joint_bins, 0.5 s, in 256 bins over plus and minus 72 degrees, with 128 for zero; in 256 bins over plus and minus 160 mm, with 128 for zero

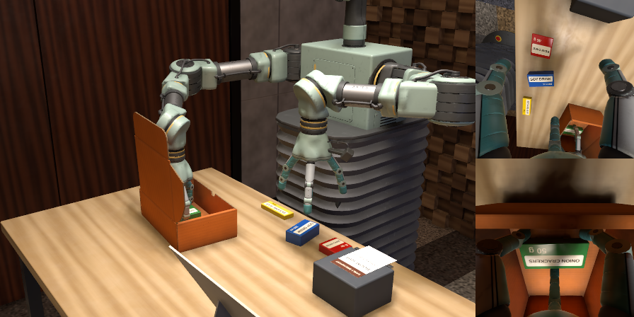R joints 90 20 -105 78 -114 89 68, 568 -107 19, 0 0 -100, -81 59 0, 87, tips 0 -51 147, 45 25 147, -45 26 147. L joints 104 53 -99 123 131 -105 -36, 410 242 149, 0 0 -100, 74 67 0, 142, tips 0 82 146, 71 -41 147, -71 -41 147. Torso joints 297. Base. Camera 1233 1084 657, -56 -76 -34, -80 59 -1

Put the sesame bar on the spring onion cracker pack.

142 129 130 131 134 140 123 157 128 128 128 128 128 128 128 128 128 128 128 128 128 128 128 128 255 128 128 128 128 128 128 128 128 128 128 128 128 128
